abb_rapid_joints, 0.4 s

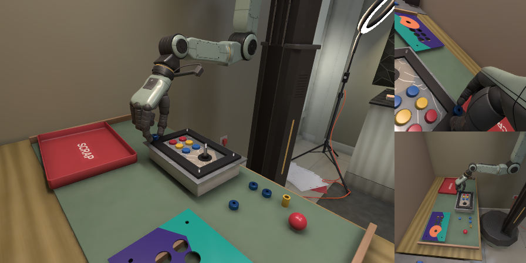R joints -28 -2 99 9 -62 -15, 480 269 894, -1 0 -100, 75 66 0, 13, tips 19 34 149, 21 79 150, 8 53 89, -13 48 79. Torso joints 813. Base. Camera 526 861 1166, -26 -87 -41, -96 27 3
MoveAbsJ [-28.1,-2.1,99.3,9.4,-61.5,-15.2], vmax, fine, tool0;
g_MoveTo 13.3;
Set_thumb [19.3,33.5,148.6];
Set_index [20.7,79.3,149.8];
Set_middle [7.8,52.6,89.0];
Set_ring [-13.5,48.4,79.2];
Set_torso [812.9];
Set_base [0.0,0.0,0.0];

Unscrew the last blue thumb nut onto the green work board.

MoveAbsJ [-36.3,-3.0,100.1,-12.2,-62.2,20.6], vmax, fine, tool0;
g_MoveTo 13.5;
Set_thumb [19.4,33.3,148.7];
Set_index [20.5,78.7,150.3];
Set_middle [7.6,52.7,89.3];
Set_ring [-13.5,48.6,78.8];
Set_base [0.2,0.0,0.0];
